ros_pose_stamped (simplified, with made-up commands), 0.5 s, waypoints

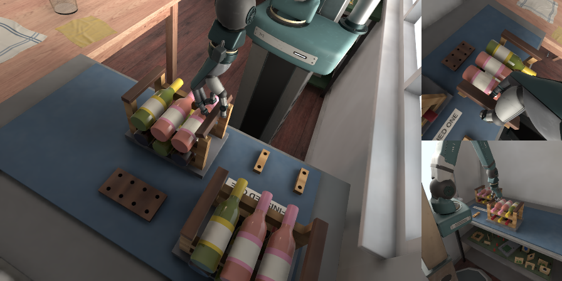R 458 35 992, 11 60 -79, 15 -80 -58, 18, tips 15 24 124, 15 70 126, 7 43 72. Base. Camera 815 226 1427, -53 -27 -81, -61 78 13
pose: {position: {x: 0.4578, y: 0.0354, z: 0.9918}, orientation: {x: -0.945, y: -0.055, z: -0.075, w: 0.314}}
gripper: {position: 0.0175}
thumb: {thumb_x: 0.0151, thumb_y: 0.0238, thumb_z: 0.1242}
index: {index_x: 0.0149, index_y: 0.0700, index_z: 0.1259}
middle: {middle_x: 0.0067, middle_y: 0.0426, middle_z: 0.0724}
base: {forward: 0.0000, left: 0.0000, turn_left: 0.000}

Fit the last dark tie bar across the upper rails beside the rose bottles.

pose: {position: {x: 0.4581, y: 0.0365, z: 0.9986}, orientation: {x: -0.945, y: -0.056, z: -0.075, w: 0.314}}
gripper: {position: 0.0182}
thumb: {thumb_x: 0.0152, thumb_y: 0.0236, thumb_z: 0.1242}
index: {index_x: 0.0148, index_y: 0.0698, index_z: 0.1258}
middle: {middle_x: 0.0067, middle_y: 0.0437, middle_z: 0.0740}
base: {forward: -0.0001, left: 0.0000, turn_left: 0.001}
